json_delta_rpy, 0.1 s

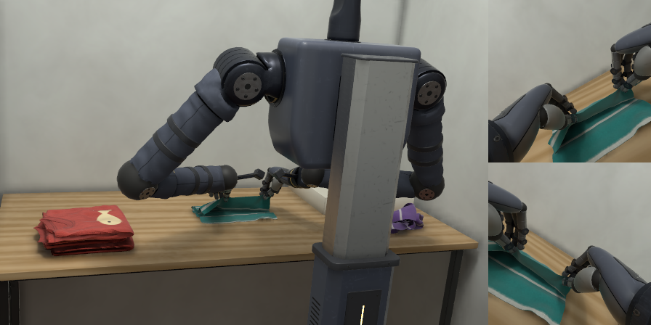R 506 -31 69, 47 24 -85, 86 12 50, 0, tips 15 38 126, 22 52 126, 3 53 126, -13 47 122, -27 49 109. L 497 102 70, 48 -24 -85, -86 4 -50, 0, tips 15 -39 126, 21 -53 126, 3 -50 127, -12 -47 122, -28 -49 109. Base. Camera -1134 630 610, 91 -32 -24, -32 -95 7

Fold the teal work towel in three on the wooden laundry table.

{"right": {"position": {"x": -2.4, "y": 0.2, "z": -1.1}, "rotation": {"roll": 0.0, "pitch": -0.3, "yaw": 0.0}}, "left": {"position": {"x": -2.4, "y": -0.4, "z": -1.6}, "rotation": {"roll": 0.0, "pitch": -0.2, "yaw": 0.0}}}
